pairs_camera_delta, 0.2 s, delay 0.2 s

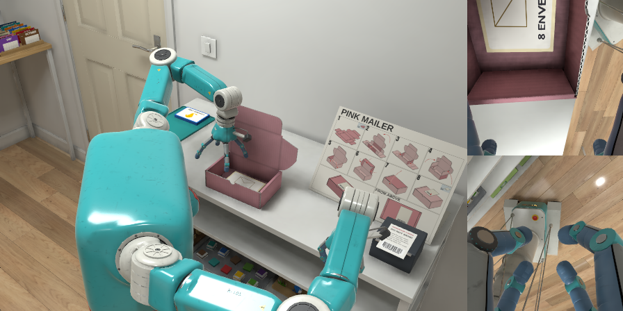R 244 260 1049, -3 74 67, -56 54 -62, 36, tips 0 -24 123, 25 0 123, 0 25 123, -25 0 123. L -40 5 1509, -10 85 51, 21 52 -83, 126, tips 0 83 117, 83 0 117, 0 -83 117, -82 0 117. Base. Camera 968, 1 -83 -56

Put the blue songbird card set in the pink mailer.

R: position x=+0 y=+1 z=+0 grip=-1 thumb thumb_x=+0 thumb_y=+0 thumb_z=+0 index index_x=+0 index_y=+0 index_z=+0 middle middle_x=+0 middle_y=+0 middle_z=+0 ring ring_x=+1 ring_y=+0 ring_z=+0 | L: position x=-90 y=-43 z=+49 rotation rx=-7.9 ry=-2.3 rz=+2.7 thumb thumb_x=+0 thumb_y=+0 thumb_z=+0 index index_x=+0 index_y=+0 index_z=+0 middle middle_x=+0 middle_y=+0 middle_z=+0 ring ring_x=-1 ring_y=+0 ring_z=+0 | base forward=+0 left=+0 turn_left=+0.0
